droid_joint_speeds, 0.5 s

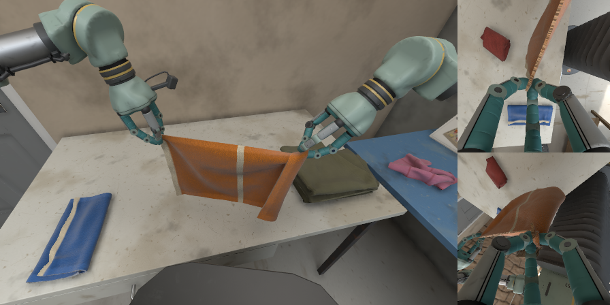R joints 93 48 -75 99 -87 97 -1, 470 -134 1086, -11 61 -79, -91 -37 -16, 1, tips 0 -5 146, 5 11 147, -8 -1 146. L joints 114 50 -96 101 -98 107 -110, 470 226 1086, -2 -24 -97, -61 -76 20, 0, tips 0 3 148, 9 -10 148, -4 -5 148. Torso joints 344. Base. Head 6 42. Camera 109 9 1385, 74 8 -67, 10 -99 0

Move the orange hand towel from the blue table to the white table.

[0.05, -0.01, 0.00, -0.03, 0.02, 0.04, -0.01, 0.74, 0.000, 0.000, 0.000, 0.000, 0.000, 0.000, 0.000, 0.000, 0.000, 0.05, -0.01, -0.01, -0.03, 0.02, 0.04, -0.02, 0.70, 0.000, 0.000, 0.000, 0.000, 0.000, 0.000, 0.000, 0.000, 0.000, -0.070, 0.000, 0.000, 0.000, 0.00, 0.00]
